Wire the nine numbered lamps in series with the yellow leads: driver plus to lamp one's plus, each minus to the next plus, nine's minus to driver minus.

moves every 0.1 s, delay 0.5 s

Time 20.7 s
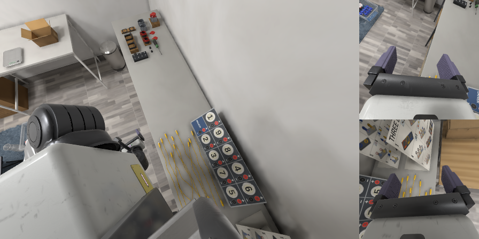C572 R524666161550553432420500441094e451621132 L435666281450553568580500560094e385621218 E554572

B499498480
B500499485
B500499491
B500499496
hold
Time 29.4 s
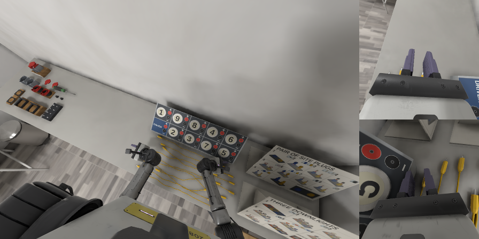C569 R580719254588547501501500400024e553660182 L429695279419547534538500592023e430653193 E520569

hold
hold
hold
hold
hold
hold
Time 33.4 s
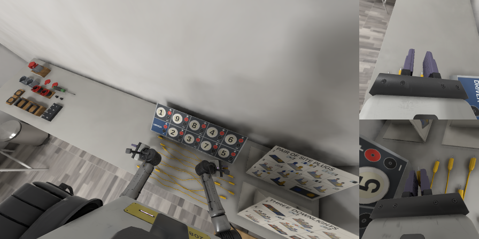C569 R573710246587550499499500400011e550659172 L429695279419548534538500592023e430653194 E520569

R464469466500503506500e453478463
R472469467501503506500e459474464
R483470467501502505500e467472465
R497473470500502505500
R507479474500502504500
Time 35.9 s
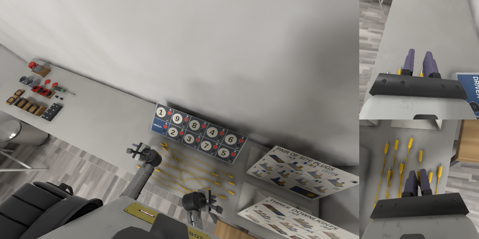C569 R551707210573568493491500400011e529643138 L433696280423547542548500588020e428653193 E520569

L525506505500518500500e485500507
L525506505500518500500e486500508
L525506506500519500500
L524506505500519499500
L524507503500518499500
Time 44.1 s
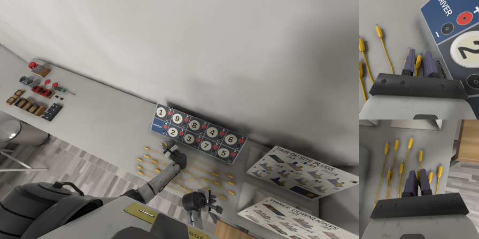C569 R551707210573568493491500400011e529643138 L477717290440547565574500568021e450658212 E520569

L506507506
L510503510e506501517
L508502509e501502516
L502502504e497502510
L498504499
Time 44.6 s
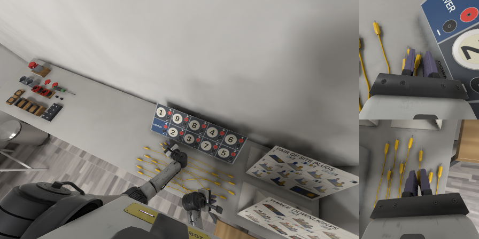C569 R551707210573568493491500400011e529643138 L477722291438547563571500570021e453658216 E520569

L499504499
L499504500
hold
L499503500500500500479
L500500500
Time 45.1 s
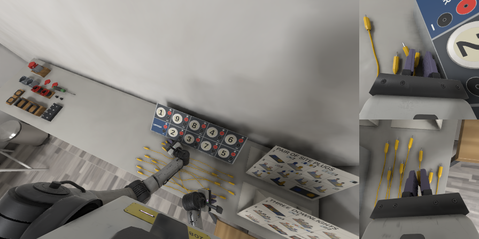C569 R551707210573568493491500400011e529643138 L480723294438547563571500571021e454658222 E520569

hold
L500500500500500500510
L500500501500500500508
hold
hold
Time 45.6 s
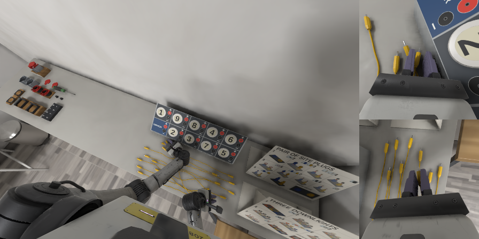C569 R551707210573568493491500400011e529643138 L480723294437547562571501571021e454658222 E520569

hold
hold
hold
L498500500500501499500
L497500500500502499479
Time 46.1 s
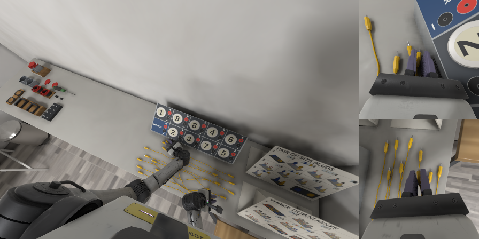C569 R551707210573568493491500400011e529643138 L480723294437547562571501571021e455658223 E520569

hold
hold
hold
hold
hold
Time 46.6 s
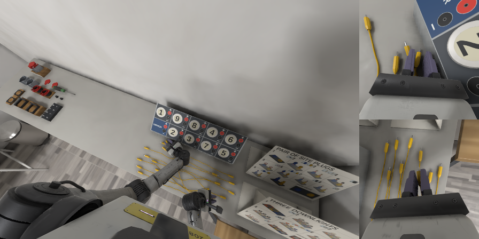C569 R551707210573568493491500400011e529643138 L480723294438547563571500570021e453659222 E520569

hold
hold
L500500500500500499510
L500500500500500499506
hold
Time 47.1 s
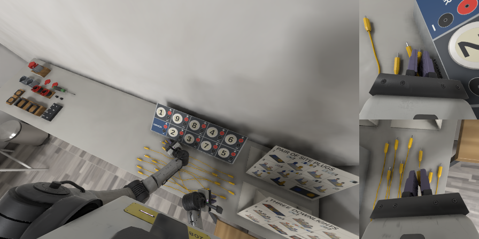C569 R551707210573568493491500400011e529643138 L480723294439547563572500569011e453659222 E520569

hold
L499500501
L498501502
L497501503500500500483
hold
L499500501
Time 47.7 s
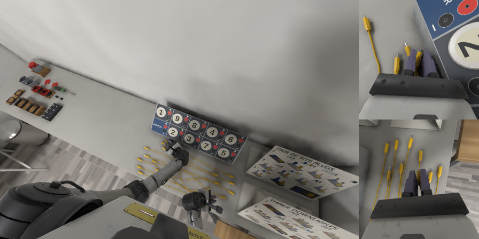C569 R551707210573568493491500400011e529643138 L480723294439548563572499569017e453659221 E520569

hold
hold
hold
R495498505501500502500 L500495498500500499500
R489495513503499504500 L499488495499500497500
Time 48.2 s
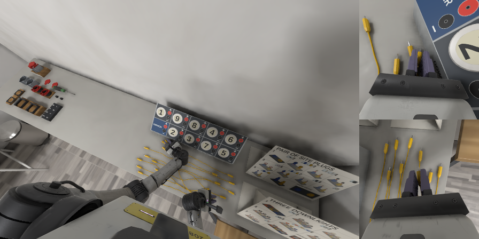C569 R551707210573568493491500400011e529643138 L479723295439548563572500569011e452659222 E520569

R479491524506499507500 L497478493498501493500
R471488532508498510500 L493468494496501489500
R466485537509498511500 L488460497495502485500
R465485538509498512500 L484457500494502483500
R466485539510498512500 L482456502494503482500
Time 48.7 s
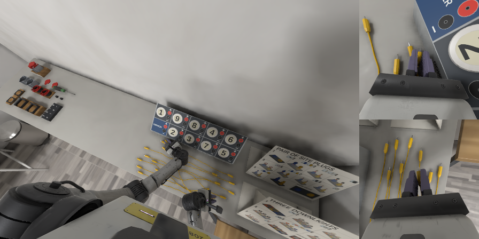C569 R549706212571570495491502400011e528644139 L479721294440549563572498569011e451659219 E520569

R466485539510497512500 L482456504494502481500
R466485539510497512500 L484458508494502481500
R466485540510498512500e499510524 L486460513494502482500
R466485540510498512500e505513527 L491464521494503482500
R468486541509498512500e510515531 L495467528494503481500
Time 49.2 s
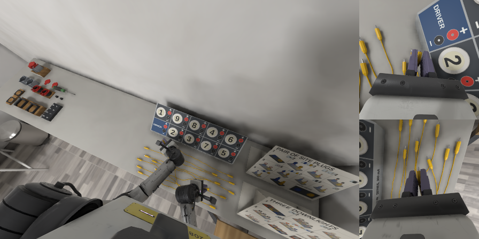C569 R533698231556583509493516402011e520646147 L473701292458569559572486568011e438657205 E520569

R468487541509498513500e505512532 L497469532494502481500
R468488542510497513500e508512534 L498470533493502482500
R468488541510497513500e506510533 L498471532493502482500
R469488541510498512500e509510536 L498471532494502482500
R468487542510498512500e511509540 L499473531494502482500
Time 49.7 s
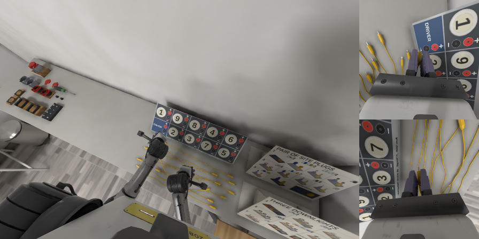C569 R515691251536589526492531405011e518651160 L467681301487585552568469567011e431658208 E520569

R468487541509497512500e512507541 L502477530494503482500
R469487541509497513500e513505542 L508490524493503482500
R469489540510498513500e514504542 L513505518493502481500
R473497538510498513500e514502537 L520520512494502481500
R477507536510498513500e509500528 L523528509494502482500
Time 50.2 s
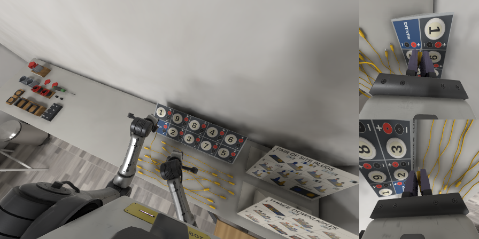C569 R498684273515589543487545412011e522656179 L465665317518589541558456569011e433660229 E520569

R482518533509498512500 L523530508494502484500
R486526530509498512500e511500519 L520528508495502486500
R489529528509498511500e517500522 L514523509497501491500
R493529526508498509500 L510519510499500495500
R497525521505498506500 L505512508
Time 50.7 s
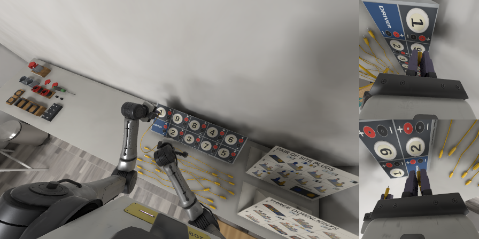C569 R483681294494581558479556420011e528658198 L473669327549582529545448572011e440660237 E520569

R501520515503499503500 L501507505
R503513509 L500503502
R503508505500500501500
R501504503 L500500500
hold
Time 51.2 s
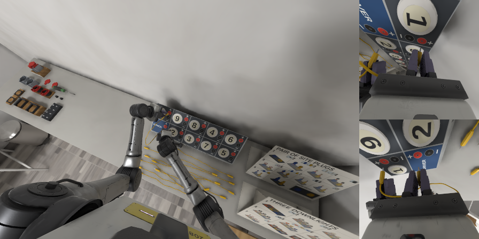C569 R477694308479570568472562427011e533657209 L480681331561575524538445574011e443659240 E520569

R500500500
L500500500
hold
hold
R500502500 L501502501
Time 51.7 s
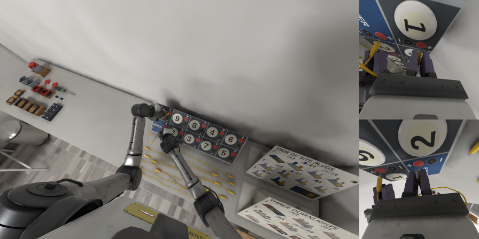C569 R478698311477569569471562427011e533656211 L480681332561575525538445574011e443659240 E520569

R501504501 L501504502
R502505503 L502505504
R502505505e505498508 L502505505
R501504504e505498508
L500502501
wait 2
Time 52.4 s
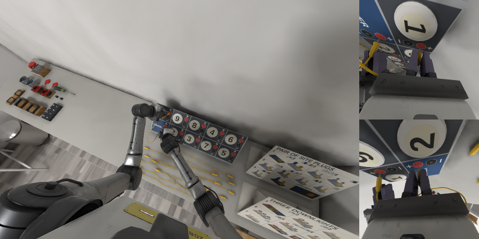C569 R479700311478569568471562427011e533656212 L481683332561575525538445574011e443659241 E520569

R502505502499500499500 L501505503504500499500
R503508505499501499500e503498510 L502508507508499497500
R504510507e505497513 L503509508507499498500
R504510507499501499500e505498512 L503509508
R505510506e502498509
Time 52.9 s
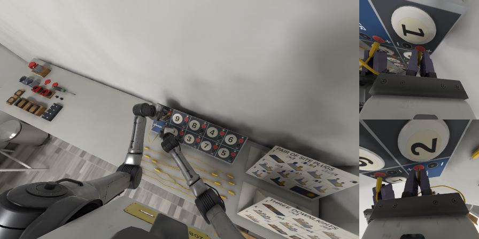C569 R479701312477569569471563428011e535656214 L481684333561575525538445574011e444659242 E520569

R505508505 L502506506
L502506506501498502500
hold
hold
R503503501 L501502503
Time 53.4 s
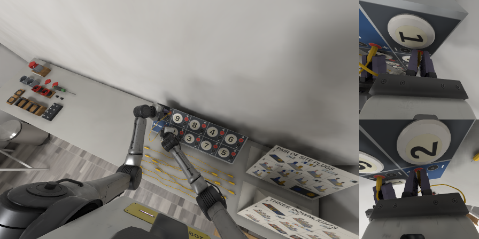C569 R479703314478569569470563428011e537655218 L482686335564571529536438570011e443659241 E520569

R501500499499500499500 L501500501500499501500
R501499499 L501499500
hold
hold
hold
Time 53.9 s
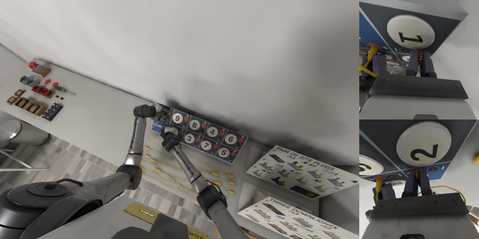C569 R479703314478569569470563428011e537655217 L482686335564571530536438570011e443659240 E520569

hold
R500499499500500500510 L500499500500500499510
R500499499500500500509 L500499500500500499509
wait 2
R501500500
hold
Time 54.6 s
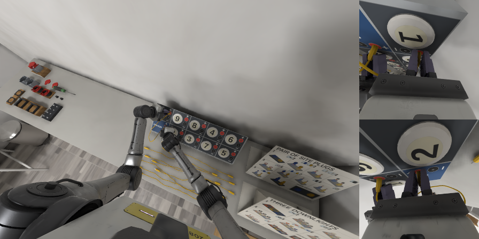C569 R480703314478569569471563428011e537655217 L482686335564571530536438570011e443659240 E520569

hold
hold
hold
hold
hold
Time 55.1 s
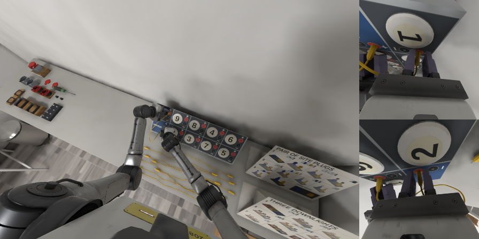C569 R480703314478569569471563428020e537655217 L482685335564571530536438570020e443659240 E520569

R501495495 L496496498
R503489489 L491490496
R506481480498500499500 L483481492500499502500e494502493
R509474473497501497500 L477474488501499505500e491502491
R511467467494503493500 L474471487501497509500e488501490
R513465463491505490500 L473471487502496513500e487500492
R518471465490506489500 L474473487502495516500e488501493
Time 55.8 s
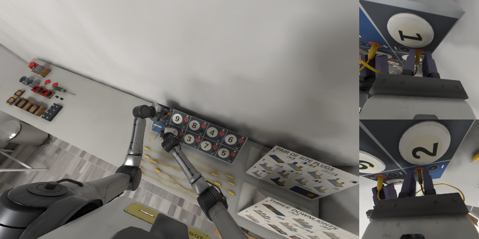C569 R480700312478569569471563428020e538656215 L480684334564571530536438570020e442660239 E520569

R526482467489506487500 L477478485502494518503e489501492
R536496469488506486500 L483490479502494518500e491501483
R543506470488506486500 L489503473502494518500e494500473
R548513470488506486500 L494515467502494519500e497499463
R549513471488506487500 L498521463502494519500e500498458
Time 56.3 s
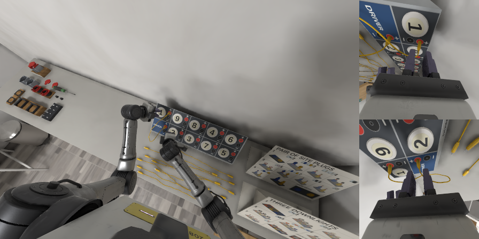C569 R487685295491579561474557422020e542659204 L467669328548580535543443570020e436660235 E520569

R548513472488506487500 L499523463502494518500e502496456
R547513472488506487500 L498522464503494518500e503494457
R547512472488506486500 L498521464503494518500e503492459
R548512472488506486500 L498522464502494518500e505491461
R549512471488507486500 L498523464502494519500
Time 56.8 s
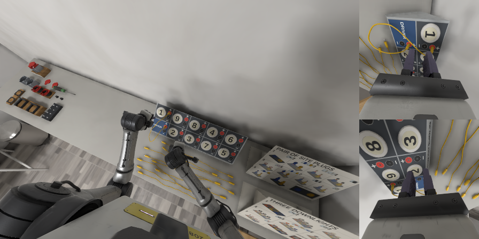C569 R508687279517589543478546414020e549660196 L461671313515589542551456574023e434660220 E520569

R548512471488506487500 L499524464502494519500
R547513472488506487500 L500525465502494519500
R546513473489506487500 L500527468502494518500
R547514473489506487500 L500528469503494518500
R547515472488506487500 L501527469502495518500e503495490
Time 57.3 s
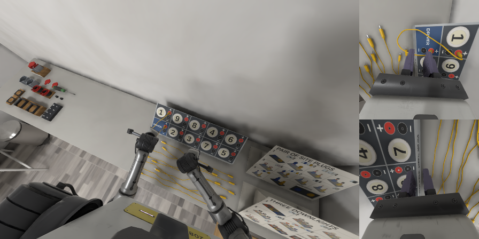C569 R536694263544588518477530408020e560659188 L460684292477586546555472578023e436655199 E520569

R548515471488506486500 L501527468502495518500e498499498
R547515472488506486500 L501527471503494518500e503501502
R546514473489506487500 L501530475503494518500e509504509
R544514475489506488500 L504531483502494517500e510509521
R539517481489506488500 L506527500501495514500e514512531
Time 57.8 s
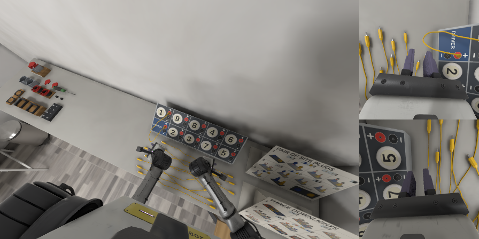C569 R558700250562578497473518405020e571657182 L461697277449573546554486583023e439651188 E520569

R532521488489506488500 L508521516501496511500
R521522497491504490500 L512513529
R511520502493503493500 L516507535e516509538
R504514503 L517503539499500500500e510508542
R501508501499501499500 L515502539e512506540
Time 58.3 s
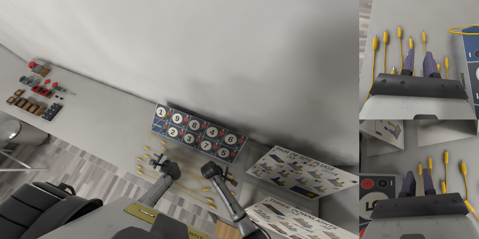C569 R583710236578557473465504407020e579654179 L462713268424550542548498588023e443654196 E520569

R501504500 L513503532
L511505522
L505505513
L501504506
hold
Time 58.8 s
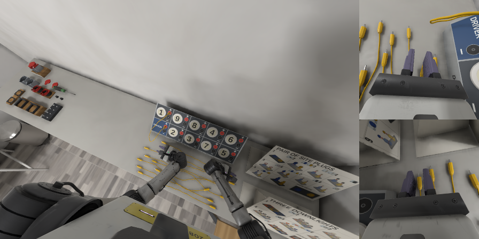C569 R588717236581547465461500408020e576656185 L469716285422547541547500588023e451658216 E520569

L500501500
hold
hold
R500503501 L501502502500505500500
R500507503500502500500 L502505505500509500500
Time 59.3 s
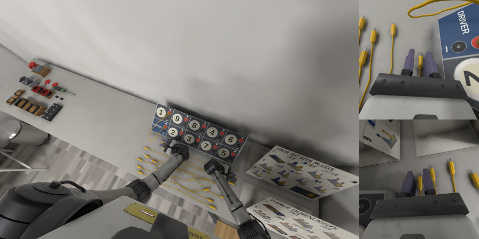C569 R588717236581547465461500408020e576656185 L472718291422547541547500589023e455658223 E520569

R499511504 L502509506500511500500
R499513504500502500500 L502512507501511500500
R500512502 L502513504501508500500
R500509500 L500511501500503500500
L500506500
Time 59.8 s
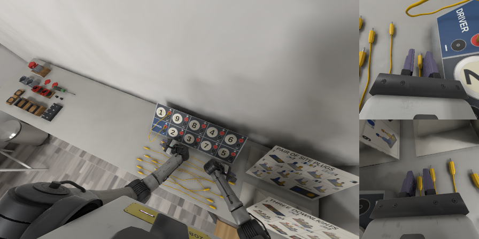C569 R588719236581547464459500409020e575656187 L473719292426547547554500584023e454659223 E520569

hold
R500500500 L500501500
R500500500500500500480 L500501500500500500477
hold
R500500500
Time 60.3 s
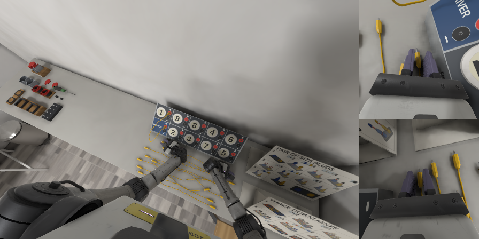C569 R588724237580547463458500409020e572657190 L473724294430547554561500579023e452659225 E520569

hold
hold
hold
hold
hold
hold
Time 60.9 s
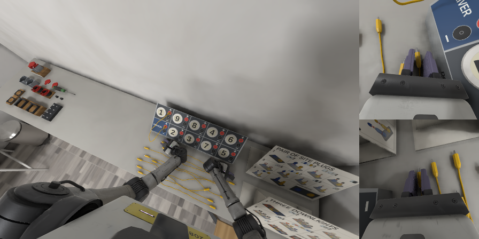C569 R588724237580547463458500409011e572657190 L473724294430547554561500579012e452659225 E520569

hold
R498496498 L500497499
R496491495 L500492495
R491487486 L497488485
R486485476501499500500 L493486473
R480486464503498503500 L488488462500500499500
R476488460505497506500e495495450 L485491456500501497500
R473487472508496508500e484495451 L485493457499502493500
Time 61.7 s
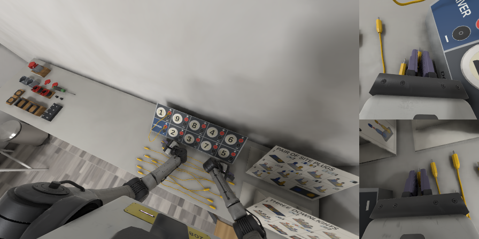C569 R586721236580547463458500409011e573657188 L473722292430547554561500579011e451659223 E520569

R470486490510495510500e476497460 L485491462498503489500
R467483513512494512500e469500474 L489486479497503485500
R466481528513494513500e461503484 L494480495497504483500
R465479535513494512500e463503494 L500474510497504482500
R465480535513493512500e475503502 L503471519497504482500
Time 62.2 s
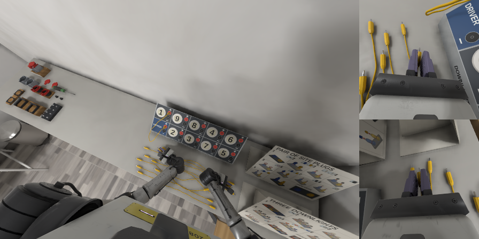C569 R575714221577558472463505407011e571655168 L467716272435553554562496578011e440657205 E520569

R466480534512493512500 L506470525497504482500
R466479535512493513500 L507470526497504482500
R464480535513494513500 L506469525497504482500
R464482534513494513500 L505470525498504482500
R465483533513493513500 L505472526498504482500
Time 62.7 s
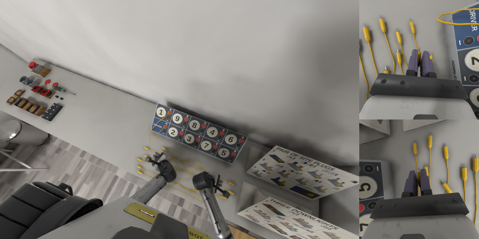C569 R557704235563577496471518406011e555656161 L466704274459573554564481574010e427653195 E520569

R466482534512493513500 L507473527497504481500
R466482534512494513500 L507474528497504481500
R466483534513494513500 L507474528497504482500
R466483533513493513500 L507474528497504482500
R466482533513493513500 L507474528497504481500
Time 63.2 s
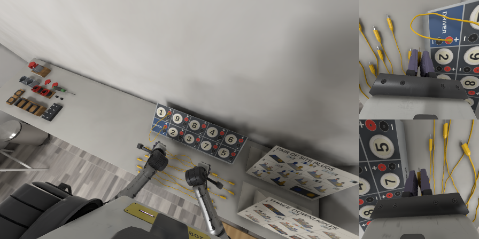C569 R540695251545587518476532408011e549658167 L468690286486584553561465571010e421654200 E520569

R466482534513493513500 L507475528497505481500
R467485533512494513500 L507478527496505482500
R472493533512494513500 L507488527496504482500e498502525
R477504533513493513500 L507501527497504481500e498501519
R483517531513493513500 L507515525497504480500e496500514
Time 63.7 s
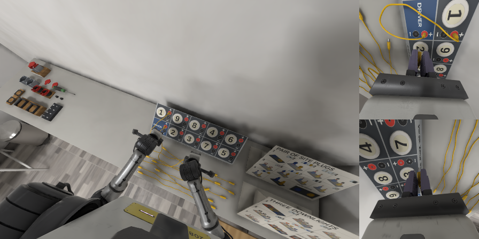C569 R520685271518588545477548415011e544659175 L472675302522585547550449570010e417657214 E520569

R487526529512494513500 L506525524497504481500e495499514
R491528528511494512500 L505528523497503484500e497499514
R494527526510495510500 L505527521498503487500e500500514
R499524520507497506500 L505522516499502492500
R502519514503498503500 L504517512500501496500
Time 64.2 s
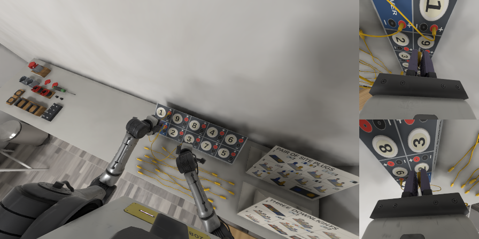C569 R508684286495578562474559424011e543660183 L476673314550577540538439570010e415657226 E520569

R503513508 L503511508
R503508506500500500500 L503507506
hold
L500502500
hold
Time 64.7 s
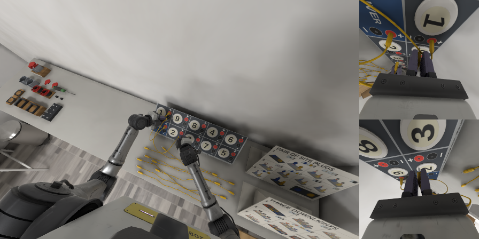C569 R506698298479567572470566430011e548660190 L478686325566566535529435570010e415657233 E520569

hold
hold
R501503501 L501502500499500500500
R502505503499500501500 L501505501
R503506504 L502506503499500500500
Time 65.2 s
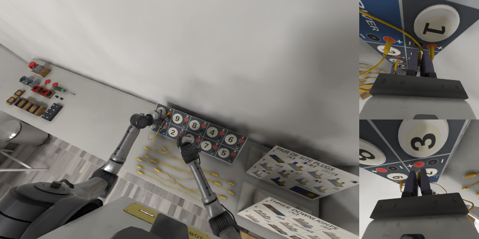C569 R506699300479567572470566431011e548660192 L479687326566566535529434570010e415658234 E520569

R503505505 L502506505
L501504504
R501502501
hold
hold
R502505503 L501505504500499501500
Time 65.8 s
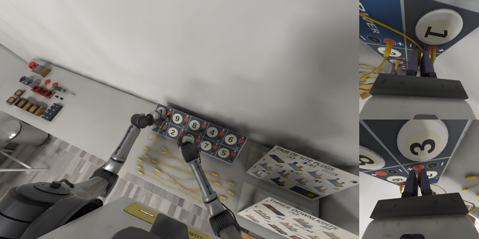C569 R507701301479567571470565430011e549660193 L479690327566567534529435571011e416658236 E520569

R504508506499501499500 L502509506500499502500
R504509507499501498500 L503510508
R504509507 L502510507501499502500
R504508505 L502509507
hold
R504507505
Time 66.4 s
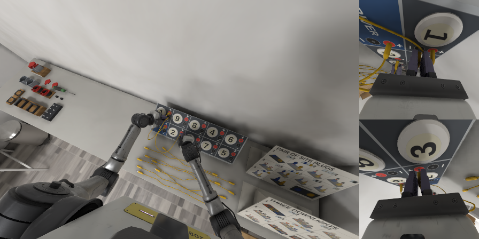C569 R507702302479567571470565430011e549660195 L480690328566567534529435571010e417658237 E520569

hold
hold
R502503502 L501506504
R501500500499500499500 L501505503500499502500
L501504502
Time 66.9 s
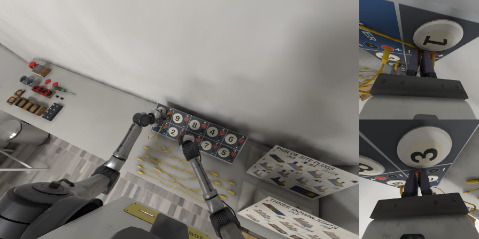C569 R508703303478566572470565430011e550660196 L480692329566566535529435570010e417657238 E520569

hold
R500500499
L501505502500499501500
hold
R500500499500500500510 L501505502500499501510
R500500499500500500509 L501505502500499501509
